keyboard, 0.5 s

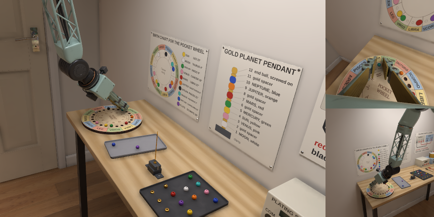R -153 524 1177, 46 68 57, 78 0 -63, 23. Base. Camera 564, 3 41 91, 100 -8 0

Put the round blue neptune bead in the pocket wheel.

> d1 r31 s17 e1
